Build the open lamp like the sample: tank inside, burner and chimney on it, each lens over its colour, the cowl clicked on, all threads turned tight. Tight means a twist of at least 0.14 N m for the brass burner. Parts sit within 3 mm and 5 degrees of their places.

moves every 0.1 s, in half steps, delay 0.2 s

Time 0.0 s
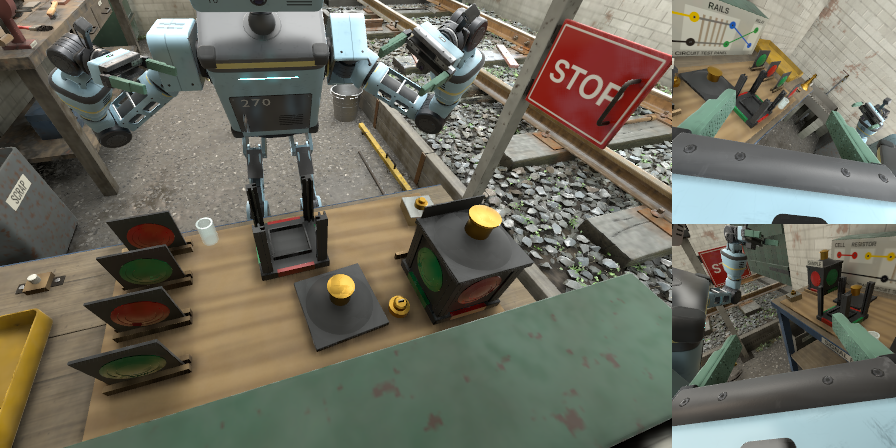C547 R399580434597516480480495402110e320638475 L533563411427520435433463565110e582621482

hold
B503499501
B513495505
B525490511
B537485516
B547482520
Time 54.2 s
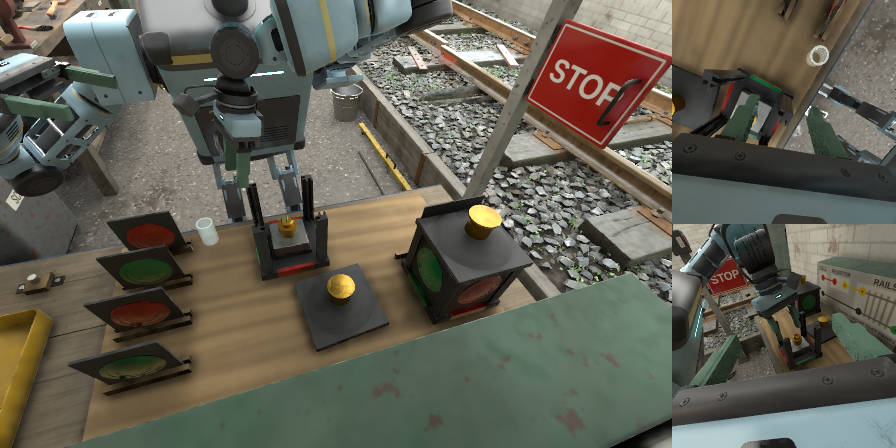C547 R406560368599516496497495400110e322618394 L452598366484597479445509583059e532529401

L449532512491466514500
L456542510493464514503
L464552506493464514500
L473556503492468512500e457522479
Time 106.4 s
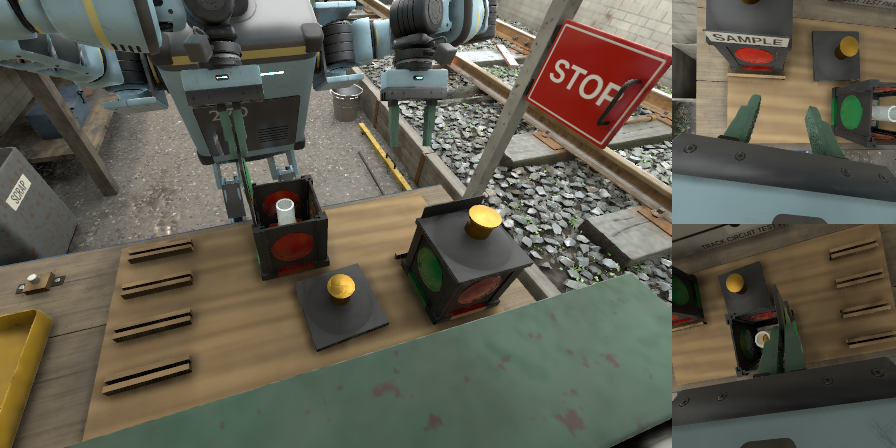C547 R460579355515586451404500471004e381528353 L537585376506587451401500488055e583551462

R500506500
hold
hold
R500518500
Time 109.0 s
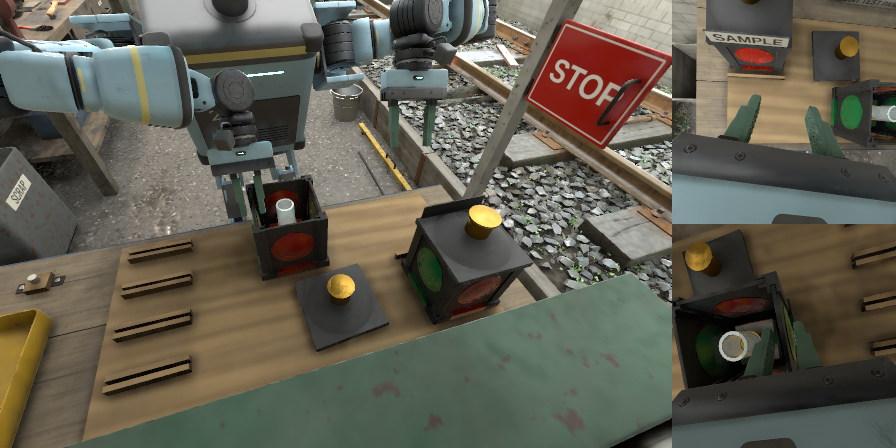C547 R461611355514586451404499471024e387543347 L537585376506587451401500488055e583551462

R499484502
R500468500500498500511
R512462489500488500500
R524464479500476500512
R539474467500468500500
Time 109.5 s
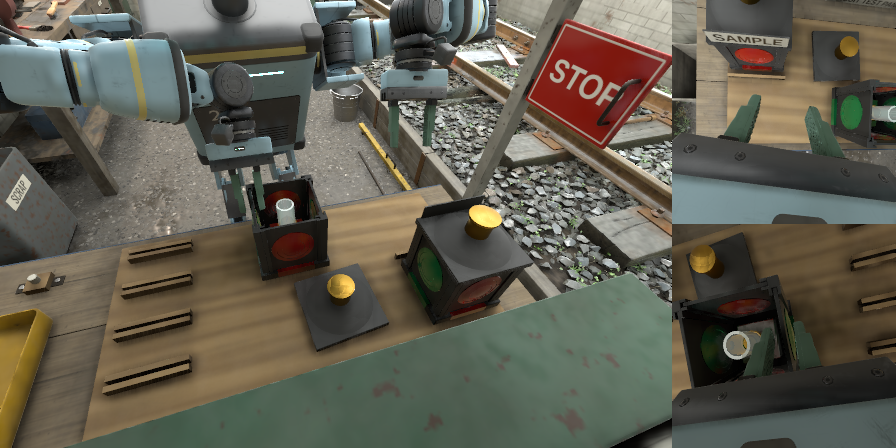C547 R461607355514586451404499471031e386542347 L537585376506587451401500488055e583551462

R549482458500464500506
R555490451500464500500e498512495
R558494450501462498505e503510497
R558500450499462497500e508518494
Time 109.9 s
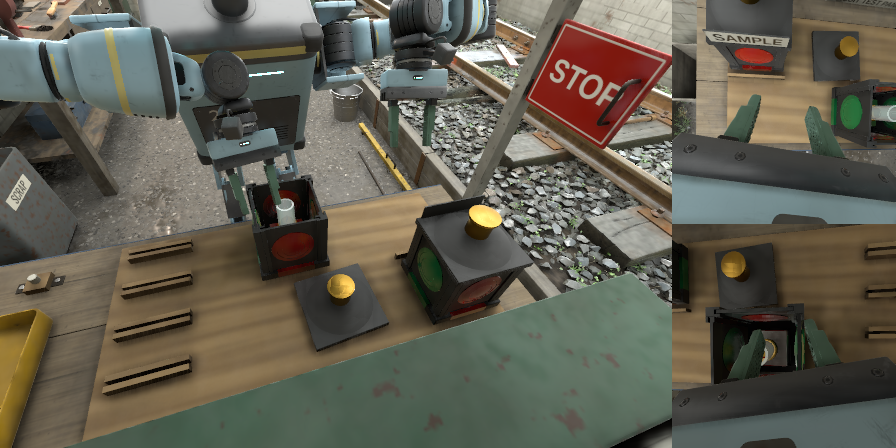C547 R467602350523586455411499454049e383542347 L537585376506587451401500488055e583551462

R557502452499464497506
R556506454499464497500
R554512455498462499506
R548520460498462499500
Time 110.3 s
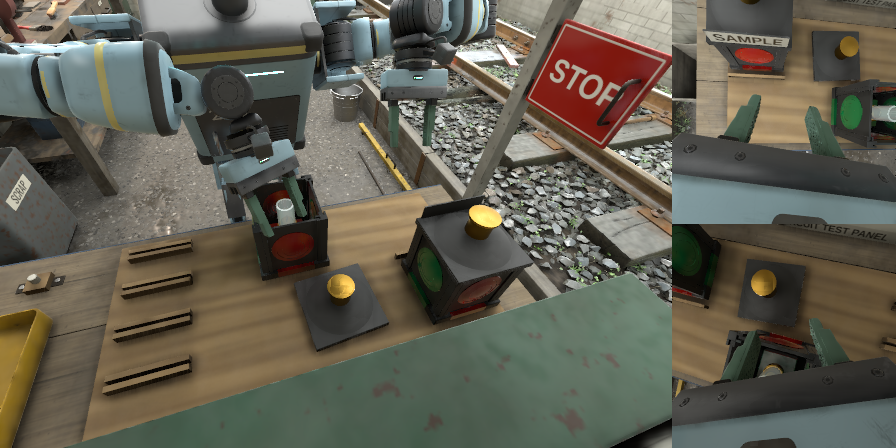C547 R481601338536586464430500429060e385546346 L537585376506587451401500488055e583550462

R542526464501462498506
R536536470501462498500
R531546477498464499506
R522554484498466499500
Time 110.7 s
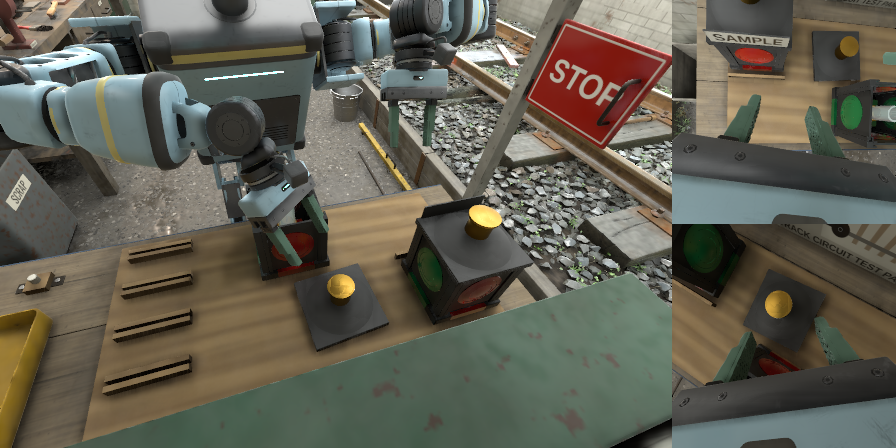C547 R492605329545586476452500412072e390553344 L537585376506587451401500488055e583550462

R516558491498468499500
R512552496499478497500
R511542498500488500500
R507522498500496500500
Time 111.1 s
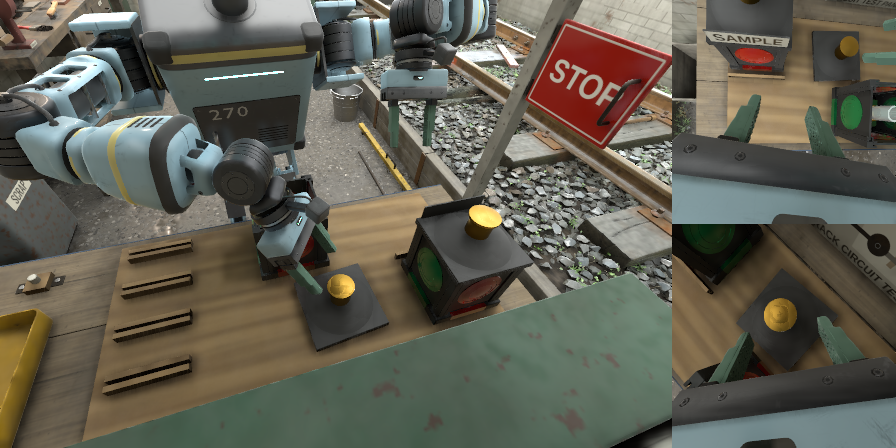C547 R497616325550586488476500403078e393563343 L537585376506587451401500488055e583550462

R502508501500500500503
hold
hold
hold
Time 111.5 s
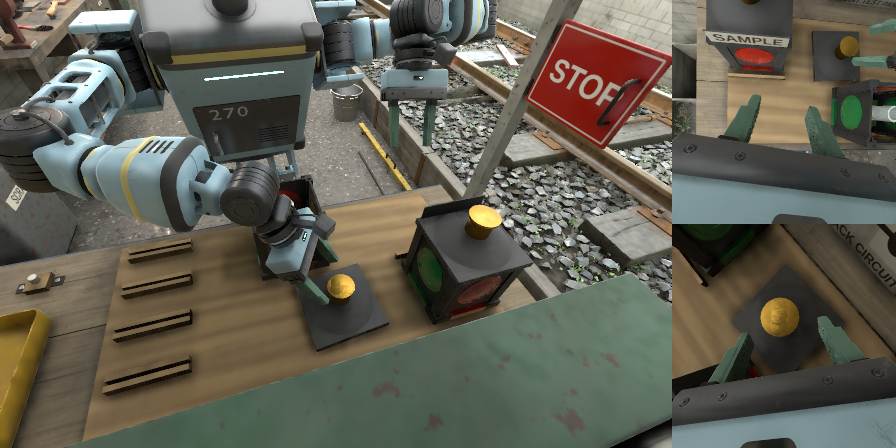C547 R499622325551586491481500402081e395568343 L537585376506587451401500488055e583550462

hold
R513506500498500499500
R523516502
R525526500
R522530497
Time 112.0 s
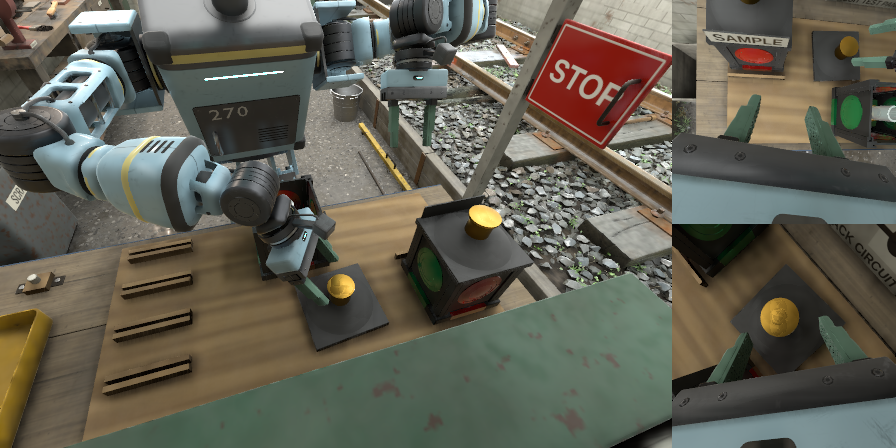C547 R499622325551585490481500402081e396568343 L537585376506587451401500488055e583550462

R520530496
R516528497
R509518499e512504502
hold
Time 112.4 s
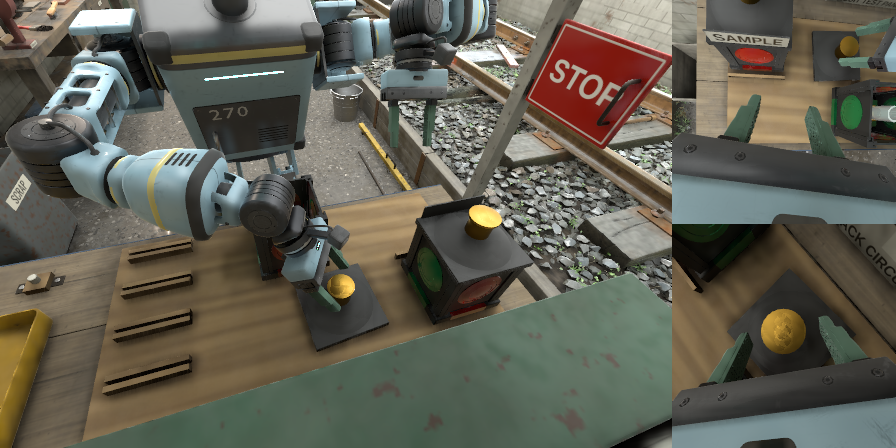C547 R505628325551585490481500402081e401571344 L537585376506587451401500488055e583550462

hold
R500498500500500500460
R500500500500500500460
R502500501500500500460
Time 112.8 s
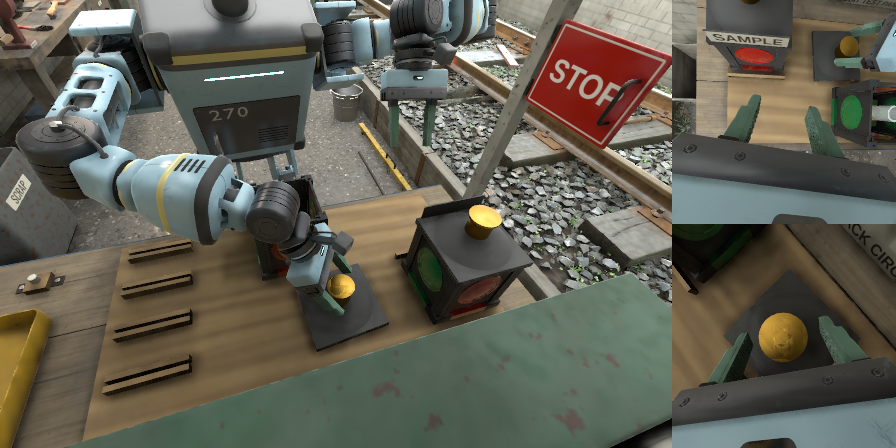C547 R506630325551585490481500402081e403572344 L537585376506587451401500488055e583551462

R500500500500500500460
R500500500500500500460
R500500500500500500490
R500500500500500500490
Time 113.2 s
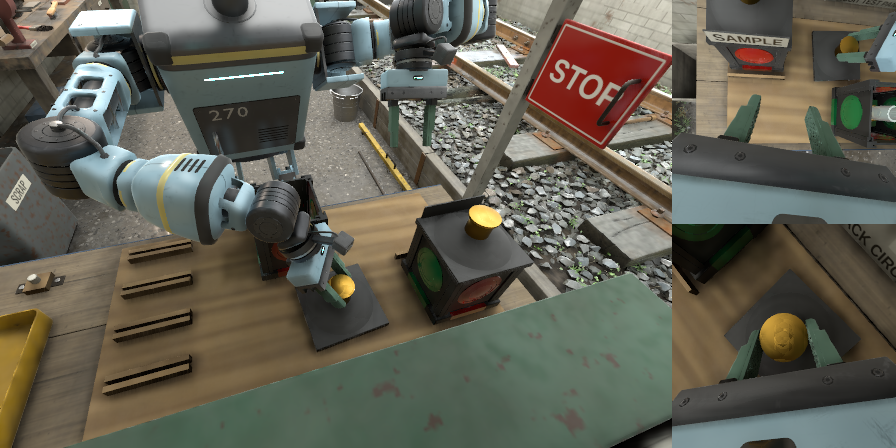C547 R506630325551585490481500402051e403572344 L537585376506587451401500488055e583551462

R500500500500500500490
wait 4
R500480500
R500456500
R500424500
R499406502
R500392500
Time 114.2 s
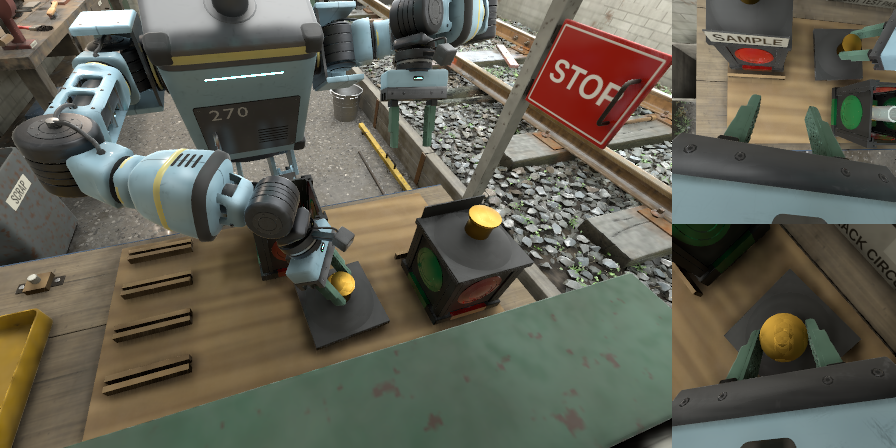C547 R506626324551585490481500402051e402570344 L537585376506587451401500488055e583551462

R500388500
R499386502
R495390509
R474414533501500498500e471446505
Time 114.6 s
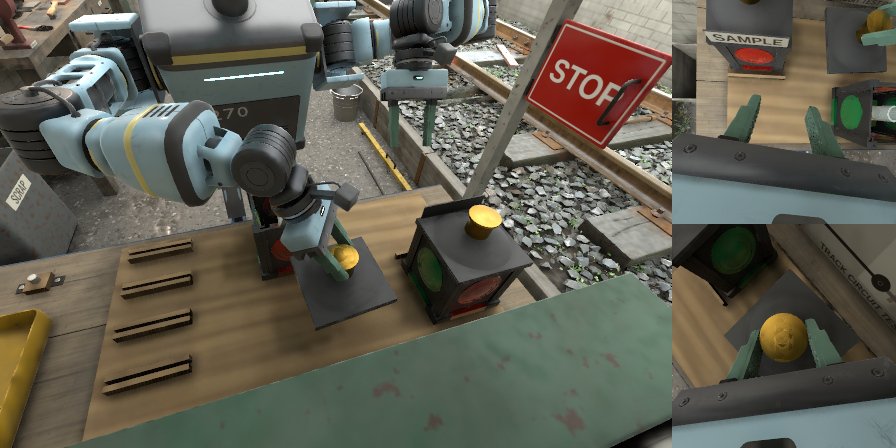C547 R506605324551585490481500402051e402559345 L537585376506587451401500488055e583551462

R452440558501504498500
R436466575500506500500
R428484585500506500500
R427494587500506500500
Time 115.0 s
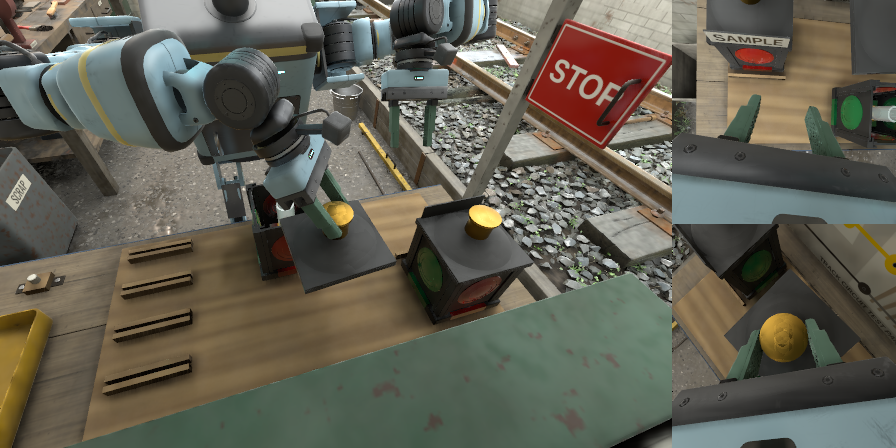C547 R500586331551585489480500402051e396548346 L538585376506587451401500488055e583551462

R430498586500506500500
R433502583502506501500
R441512573502504501500e452484509
R463528546
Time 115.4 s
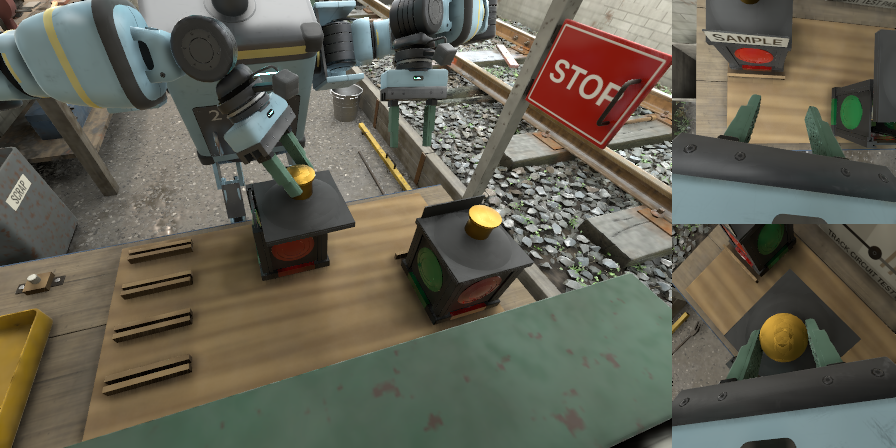C547 R485583349551585486475499403051e381543347 L537585376506587451401500488055e583551462

R485538520
R496528505
hold
hold
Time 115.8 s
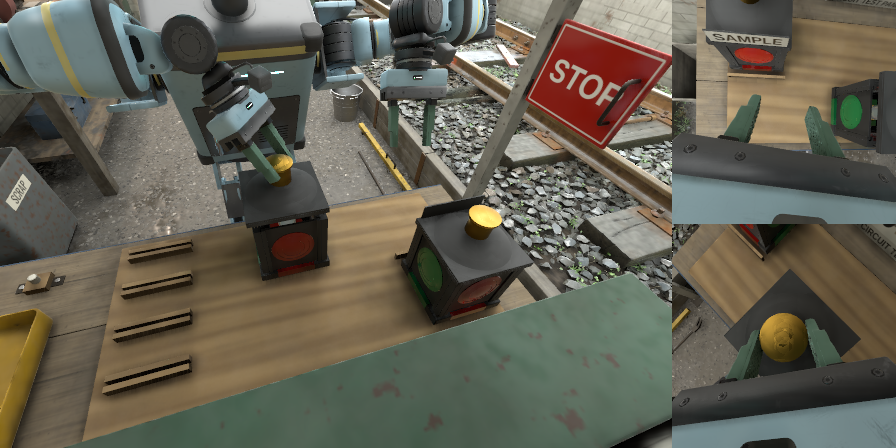C547 R476589360551585486474500404051e374542347 L537585376506587451401500488055e583551462

R499498502
R499500502500502500500
R501504503
R504506501
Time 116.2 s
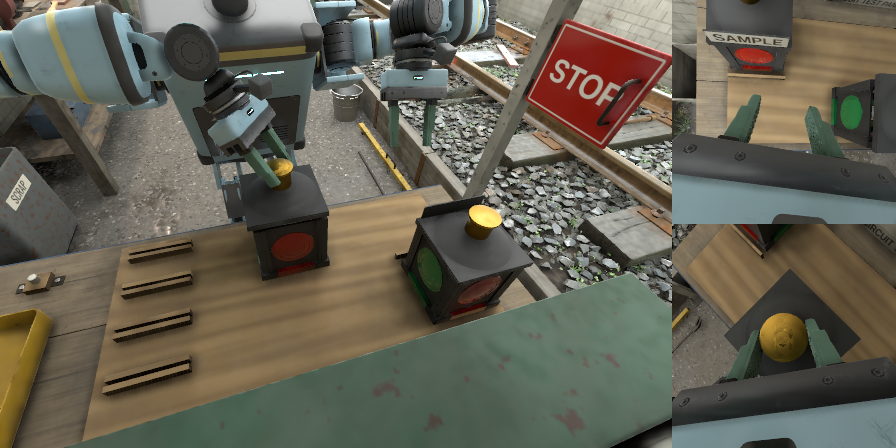C547 R476590360551585486474500404051e374543347 L537585376506587451401500488055e583551462

R504508501
R504510501
R501510503
R499510502
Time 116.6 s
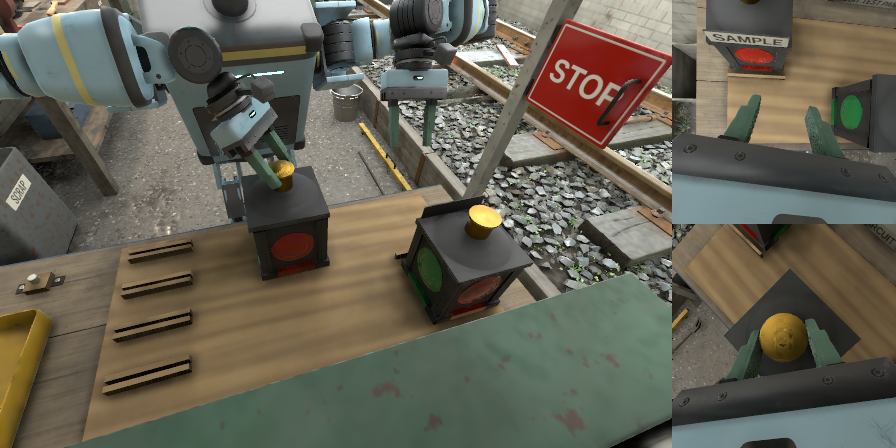C547 R477591360550585486473500404051e375543347 L537585376506587451401500488055e583551462

R500510500
R500510500
R500508500
R500504500
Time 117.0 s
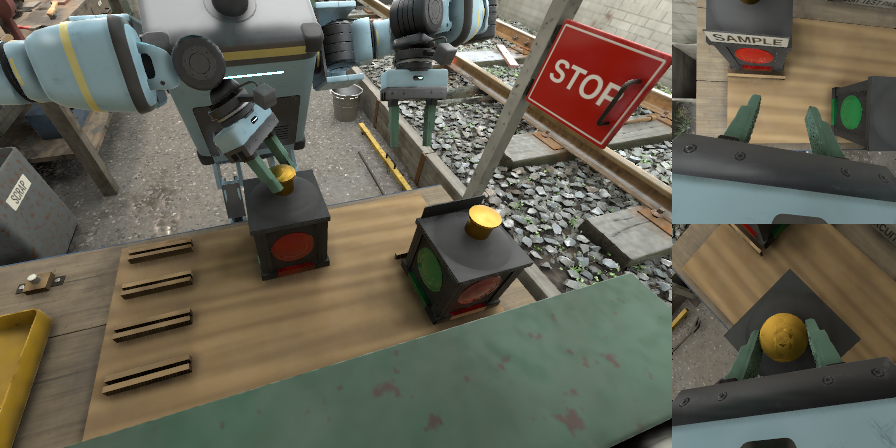C547 R477594360550585486473500404051e375545346 L537585376506587451401500488055e583551462

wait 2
R500508500500500500500
R500512500
R500516500
R500522500
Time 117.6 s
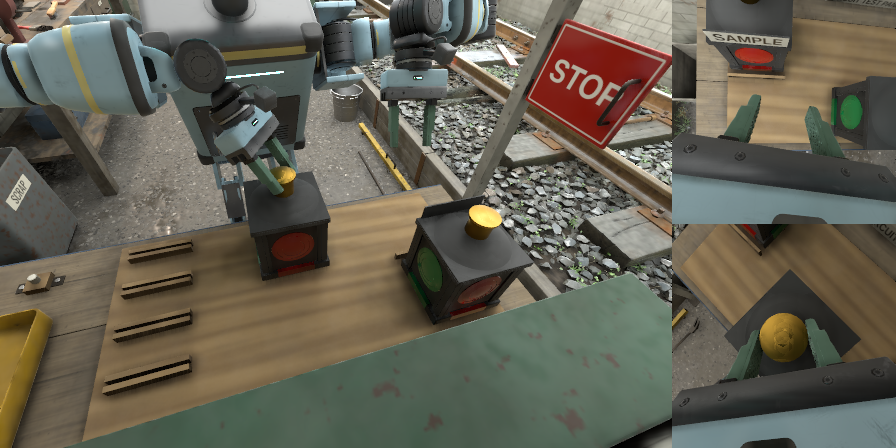C547 R477595360551585485473499404051e376545346 L537585376506587451401500488055e583551462

R498526499
R498530499
R498536499
R498538499
